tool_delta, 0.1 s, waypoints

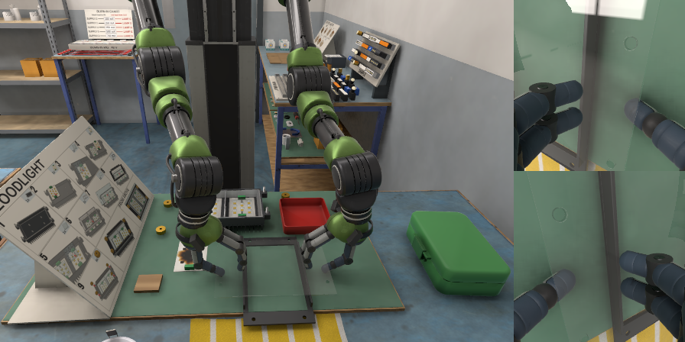R -53 541 522, 50 87 2, 86 -50 4, 34, tips 0 -27 145, 12 24 146, -12 23 146. L 139 542 534, -50 87 -3, 86 50 5, 32, tips 0 28 145, 12 -21 145, -12 -20 145. Base. Camera 1347, 1 50 87, 100 -1 0

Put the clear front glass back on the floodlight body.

R501502499500501499485t500513496i500492498m500493498 L498496496499501501482t500487497i500506499m500506499 B499500500
